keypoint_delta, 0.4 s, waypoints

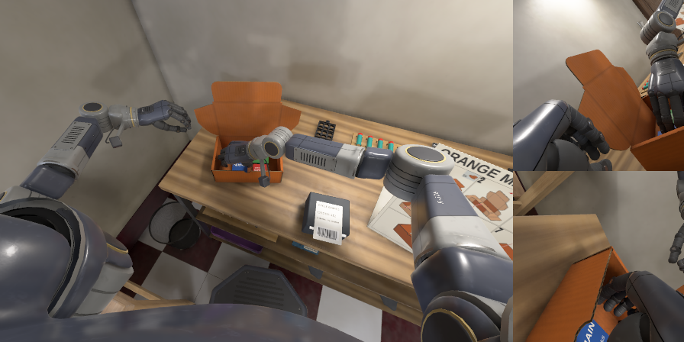R -70 592 407, -6 94 34, -100 -8 3, 66, tips 16 6 124, 22 87 126, 4 86 125, -13 87 122, -27 89 109. L -240 484 484, 58 79 20, -75 62 -25, 5, tips 15 -37 124, 21 -57 125, 4 -57 125, -12 -58 122, -28 -59 109. Base. Head 9 57. Camera 628, 0 84 54, 100 0 0

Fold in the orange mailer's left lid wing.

R506499499495499501504500501t500502500i500500500m500499500r500500500l500500500 L500500500496503499503497501t500500500i500500500m500500500l500499500 B500500500 E500500
